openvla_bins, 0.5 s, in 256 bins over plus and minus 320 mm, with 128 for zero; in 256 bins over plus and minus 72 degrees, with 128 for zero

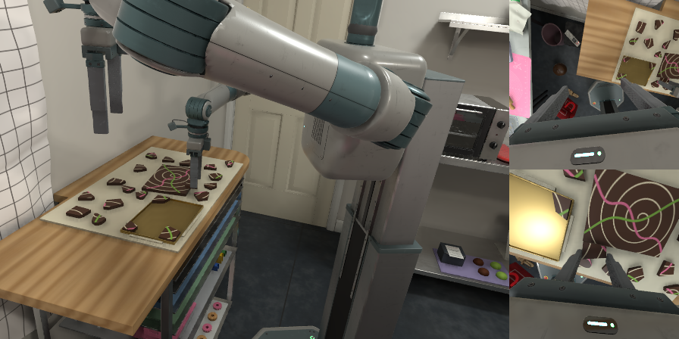R -209 37 1305, -10 91 40, 3 -40 91, 60. L -286 -105 727, -10 91 40, -14 -41 90, 128. Base. Camera 634, 10 -91 -40

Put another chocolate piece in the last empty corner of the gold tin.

134 146 93 125 157 141 111 128 128 128 128 128 128 255 128 128 128
